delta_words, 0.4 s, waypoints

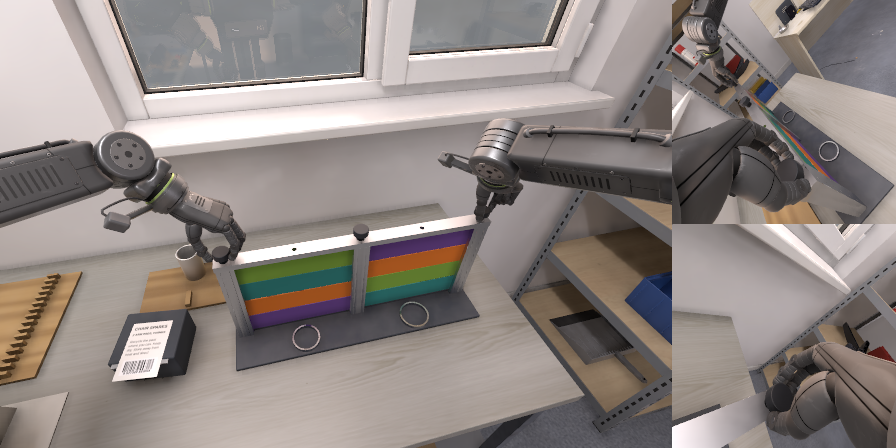R 289 408 498, 0 100 0, 66 0 76, 25, tips 9 20 104, 21 57 106, 4 58 105, -8 36 47, -18 36 43. L -198 408 385, 0 100 0, -100 0 -7, 23, tips 21 -22 104, 20 -59 105, 3 -56 105, -8 -36 47, -18 -35 43. Base. Head -1 41. Camera 665, 0 66 75, 100 0 0

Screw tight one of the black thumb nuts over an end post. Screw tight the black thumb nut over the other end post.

R right 1 near 1 ccw 27 open 9t502497500i499505500m501505500r500498505l500499502 L up 1 near 2 ccw 27 open 11t493505501i500496500m501493500r500501503l501502503 B500500500
